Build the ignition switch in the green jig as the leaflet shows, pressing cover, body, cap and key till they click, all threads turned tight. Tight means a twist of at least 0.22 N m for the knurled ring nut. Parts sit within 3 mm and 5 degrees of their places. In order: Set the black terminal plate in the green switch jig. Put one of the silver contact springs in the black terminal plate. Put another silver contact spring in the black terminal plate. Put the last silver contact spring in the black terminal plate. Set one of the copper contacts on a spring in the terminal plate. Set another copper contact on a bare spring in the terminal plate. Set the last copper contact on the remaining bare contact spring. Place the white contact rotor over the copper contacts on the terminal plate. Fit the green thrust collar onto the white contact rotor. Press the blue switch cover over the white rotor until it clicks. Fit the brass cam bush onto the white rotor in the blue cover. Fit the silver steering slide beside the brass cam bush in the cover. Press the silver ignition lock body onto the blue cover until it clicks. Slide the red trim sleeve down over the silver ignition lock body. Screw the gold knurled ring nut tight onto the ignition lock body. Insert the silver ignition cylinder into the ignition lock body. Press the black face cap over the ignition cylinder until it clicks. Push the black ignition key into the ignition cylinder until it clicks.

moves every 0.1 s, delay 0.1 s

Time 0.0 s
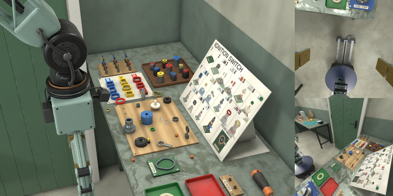C533 R454668423500600500528500404176e377498395

hold
B503500500
B512500500
B524500500
B535500500
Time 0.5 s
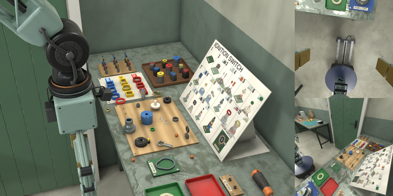C533 R458668425501600500528500404176e382498396

B545500500
B553501501
B559501501
B561500500
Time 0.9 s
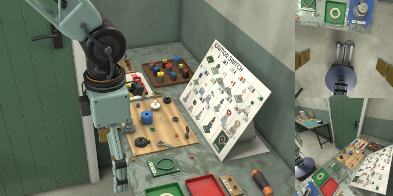C533 R479668431500600500528500404176e403498403

B562500500
B560500500
B556500501
B549501500
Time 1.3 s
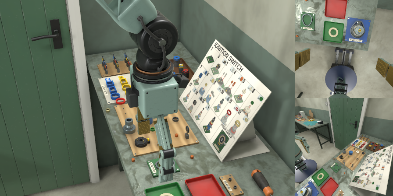C533 R504668438500600500528500404176e428498410

B540501500
B530500500
B519499500
B508500500
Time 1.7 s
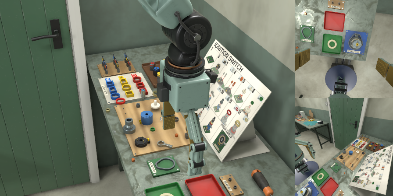C533 R518668443499600500528500404176e441498414

hold
hold
hold
hold
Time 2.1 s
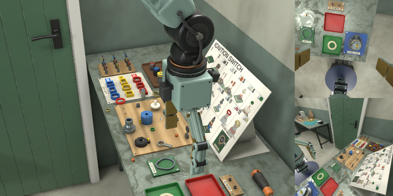C533 R517668442500600500528500404176e441498414

hold
hold
R496500509500500500460
R492500520500500500460
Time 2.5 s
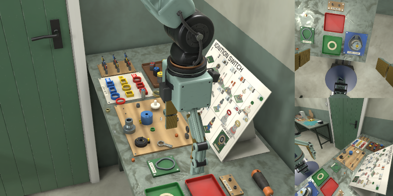C533 R517668444500600500528500404176e441498415

R486501534500501500460
R482501544500501500460
R479503553500501500460
R478504556501501500460
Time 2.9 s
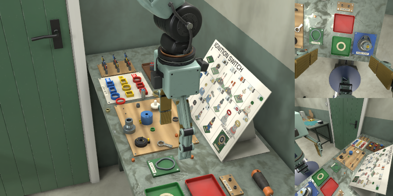C533 R510669462500600499527499404131e438499424

R477506557501501501460
R477508557502501501460
R477512558502502501460
R477515556502502501473
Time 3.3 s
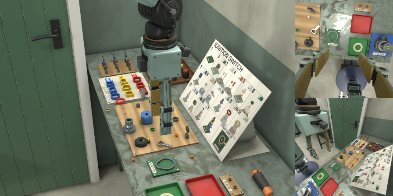C533 R502672487500600498524498403073e437502438

R478518555
R479523553503501501500
R480529551503502500500
R481535547503502500500
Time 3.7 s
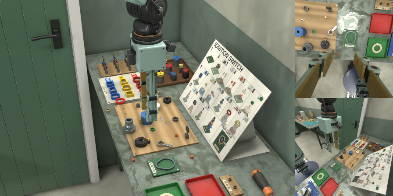C533 R493682510500600498522498402060e438510455

R483542541
R487548534503501501500
R490552525503502501500
R494551516
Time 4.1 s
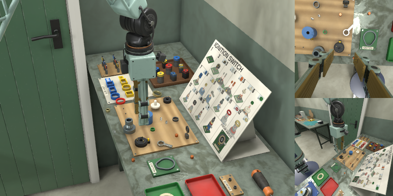C533 R488702525500600498519498402060e443523472

R497544508
R499535503
R501524500
R501515500
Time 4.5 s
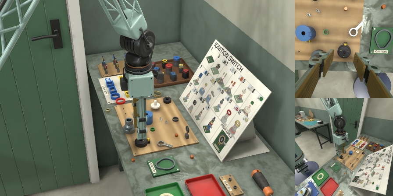C533 R487717527500600499519499402060e448532480

R500508500
R500504500
hold
hold
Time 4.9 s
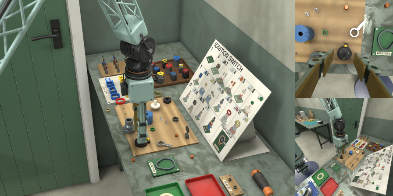C533 R487720527500600500519500402060e449533481

hold
R501503499500501499500
R502507499
R501512500499501500500
R500514500
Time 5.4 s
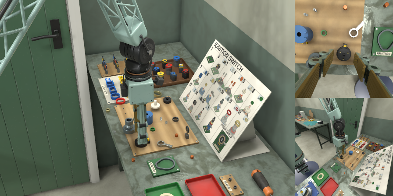C533 R488722527500600500518500402060e450535482

R500513500500500500500
R500508500
R500503500
hold
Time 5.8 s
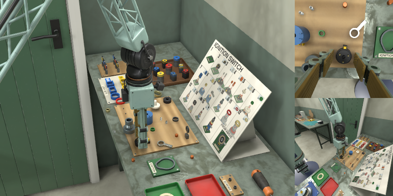C533 R488726527500600500518500402060e452538484

hold
R500500500500500500482
hold
hold
hold
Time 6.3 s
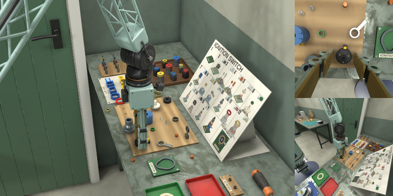C533 R487726527500600500518500402053e452538484

hold
hold
R500500500500500500495
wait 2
R500490500
R501481499500497500500
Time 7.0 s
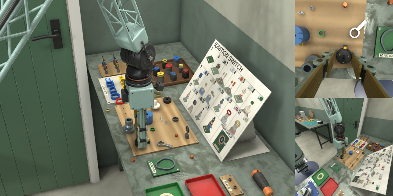C533 R487726527500600500518500402047e451537483

R505481493500483500500
R510489489500469500500
R511495488500463500500
R510496489499463500500
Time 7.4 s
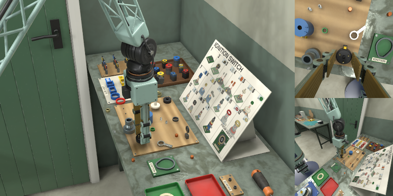C533 R490719524500600500548500412047e451532478

R509498489499462500500
R509499489499461500500
R509499489500462500500
R509500490500463499500
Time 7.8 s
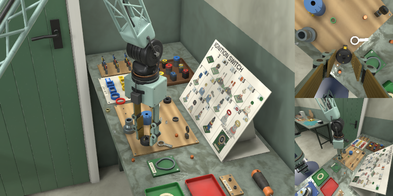C533 R494718519500600500588500452047e454532475

R509500489500462499500
R509500489499462500500
R509500489499462500500
R509500490499462500500
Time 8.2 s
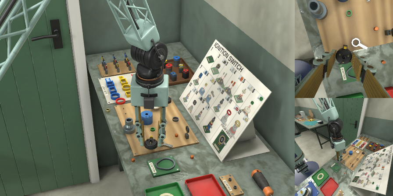C533 R498718514500600500600500507047e457531472

R509500489500462499500
R509500489500462499500
R509501489500462500500
R509501489499462500500
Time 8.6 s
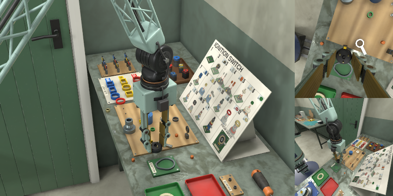C533 R501719509500600501580499560047e459531469

R509501489499462500500
R508501490499462500500
R509502490500462500500
R509503489500462500500
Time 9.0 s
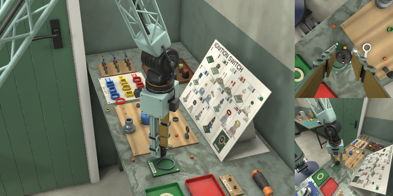C533 R505719505500600500534500594047e462532466

R509503489500462499500
R508504490500465499500
R507507491499474500500
R505508494499485500500
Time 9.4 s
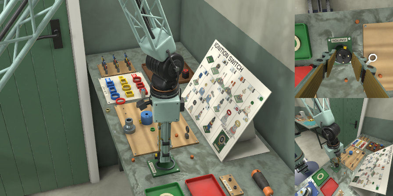C533 R508721500500600500481500598047e466533464

R503506497500494500500
R501502499500498499500
hold
hold
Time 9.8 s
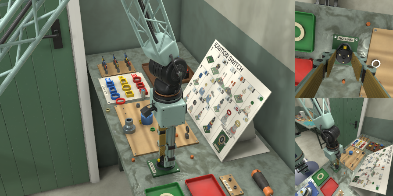C533 R509723499500600500472500596047e467534464

hold
R500501500
R501503500501500501500
R501505500
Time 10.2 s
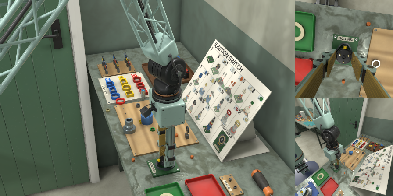C533 R509723499500600500472500596047e467534464

R500505500
R500506500
R500506500
hold
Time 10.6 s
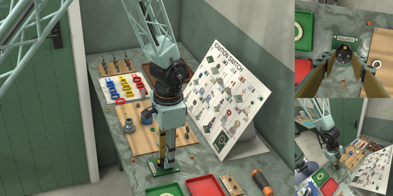C533 R510726499500600501472499596047e469536465

hold
hold
R500500500500500500510
R500500500500500500507
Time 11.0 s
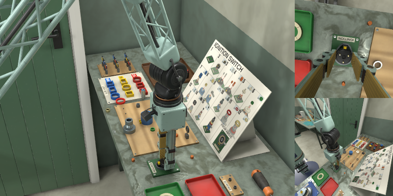C533 R510726499500600500472499596047e469536465

R500499500
hold
hold
hold
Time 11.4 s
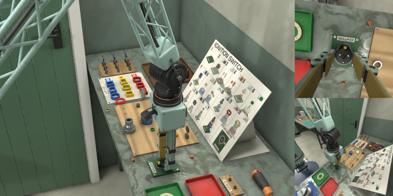C533 R510726499500600501472499596054e468536465

R500491500
R500482502500501500500
R499472510500505500500
R498471522500511500466
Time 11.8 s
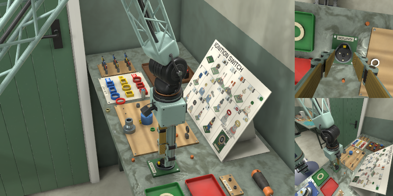C533 R510719500500600501475499597054e465532463

R496478534499521500500
R496489544499529501500
R496497549500533501500
R496499549500534500500
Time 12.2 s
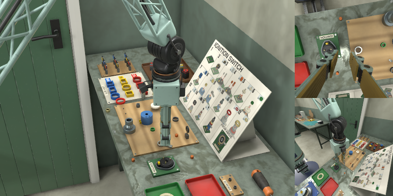C533 R509713517500600500513501599021e459532470

R495500550501535500500
R495501551501535500500
R495501550501535499500
R495501552502536499500
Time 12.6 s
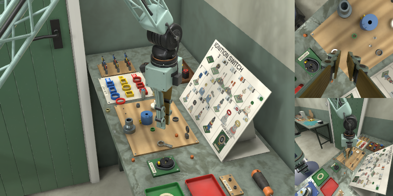C533 R508712539500600499562501579020e456539482

R496502551502536499500
R496504550502535500500
R495509547502533500500
R497516535502524499500
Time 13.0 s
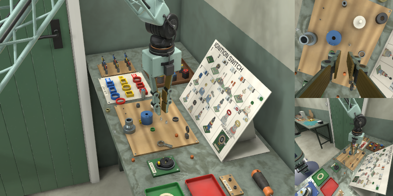C533 R506714560499600499593501537020e454549493

R498521521502514499500
R500520509502506500500
R501514502
R500508499
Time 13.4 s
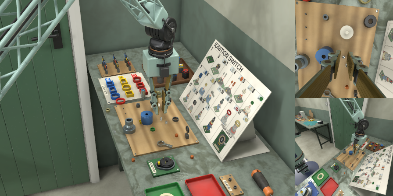C533 R506722566499600499597501524020e455556498

hold
R500501500
hold
hold
R501504499
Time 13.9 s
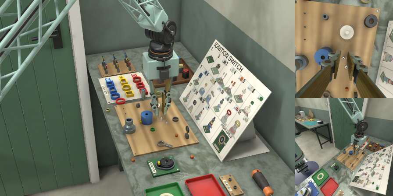C533 R506723566500600500597500525020e456556498

R501508499500501499500
R501510500
R500509500
R500507500
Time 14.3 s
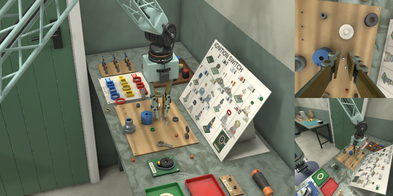C533 R506726566500600500597500524020e456558499

R499505500
hold
R500501500
hold
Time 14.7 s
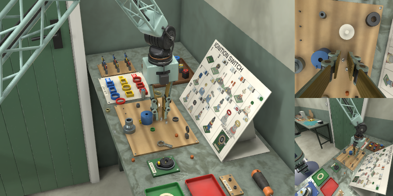C533 R506728566501600500597499524020e456559500

R500500500500500500488
hold
R500500500
hold
hold
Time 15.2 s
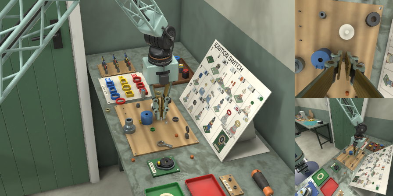C533 R506728566501600500597499524008e456559500

hold
R500500500500500500497
hold
hold
R500491500
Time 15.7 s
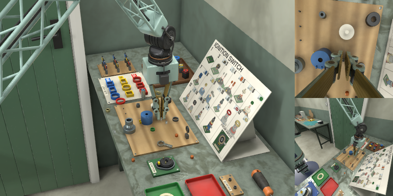C533 R506728566501600500597499524007e456559500

R501482497500501500500
R503478483500508500500
R506482467500517501500
R509488453500527501500
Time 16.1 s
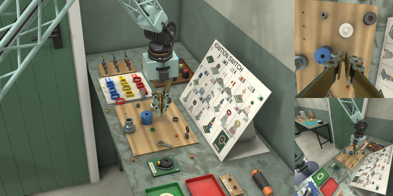C533 R507721561501600500599499516007e456551494

R510494446500534501500
R510499443499538501500
R510500442499538501500
R510499442499538501500
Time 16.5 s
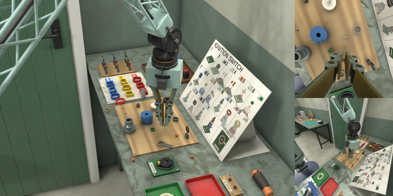C533 R510719538500600501594500465007e460541480

R510500443498538501500
R510500447498535501500
R509501452498531500500
R508500459498524500500
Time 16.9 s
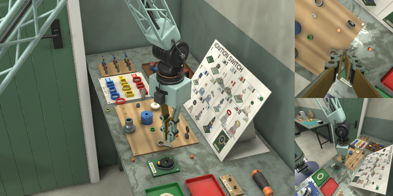C533 R514719514500600502563501422007e465535468

R505501469498517501500
R504503479498509501500
R502503487498503500500
R502503495
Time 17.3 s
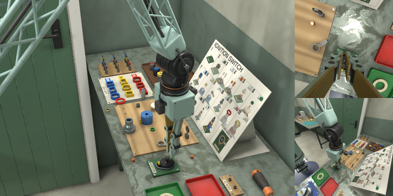C533 R515719502500600501544501410007e468534463

R501502499
R500501500499500500500
hold
hold
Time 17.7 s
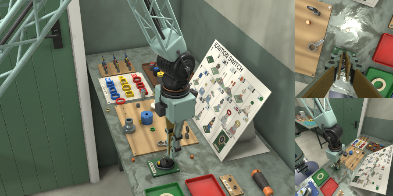C533 R515720501500600500544500410007e468534463

hold
R500502501
R500504501
R500506500
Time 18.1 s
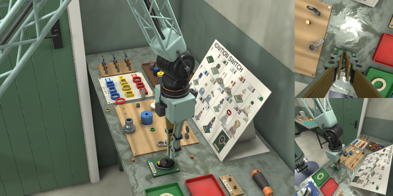C533 R515721501500600500544500410007e468535463

R500506500
R500507500
R500507500
hold
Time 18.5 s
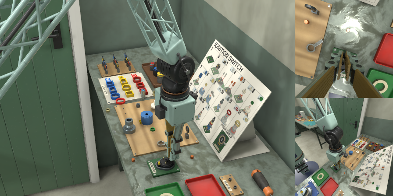C533 R515724501500600500544500410007e469537465

R500501500
hold
hold
R500500500500500500507
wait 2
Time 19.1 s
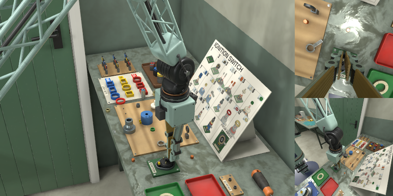C533 R515724501500600500544500410013e470537465

R500499500
hold
hold
hold
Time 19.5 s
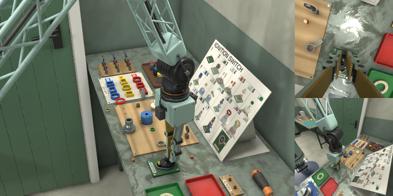C533 R515724501500600500544500410014e469536464

hold
R500491500
R500483502500499500500
R498478514500492500500
R497482530499484500506
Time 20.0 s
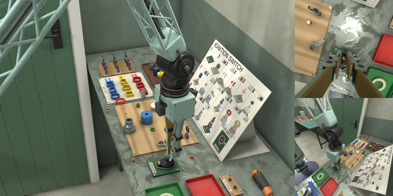C533 R515717503500600501548500412014e466533463

R495489543499474500500
R495496551500465500500
R495500554500461500500
R494501553501461500500
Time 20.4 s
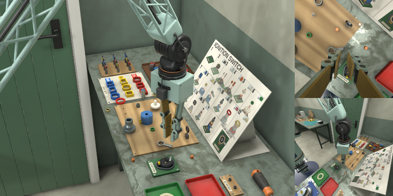C533 R514714524500600499583499444020e462537474

R494501553502461500500
R494503553502461500500
R494506552501462500500
R495508548502465500500
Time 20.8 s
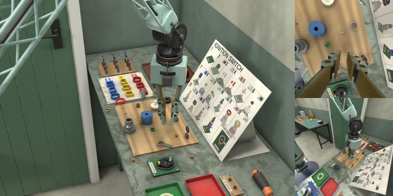C533 R512715546500600498600500499020e459545486

R496511539502472500500
R498514528502480500500
R498515517502489500500
R500513508502496499500
